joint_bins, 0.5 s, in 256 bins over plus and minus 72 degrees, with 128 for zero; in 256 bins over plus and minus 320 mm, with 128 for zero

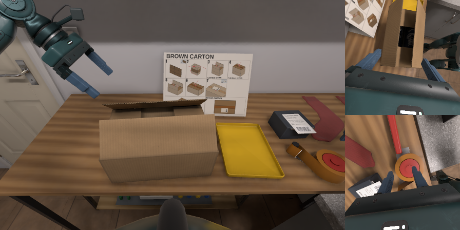R joints 53 74 -51 74 72 -91 -84, 432 -587 127, -3 -14 -99, -99 16 1, 50. L joints 77 47 -50 87 108 -96 -47, 501 198 325, 1 -58 -81, -100 0 -1, 110. Torso joints 481. Base. Head 0 42. Camera 113 0 546, 74 0 -67, 0 -100 0

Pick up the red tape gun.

128 127 126 123 116 131 127 115 128 128 128 128 128 128 128 254 128 128 128 128 128 128
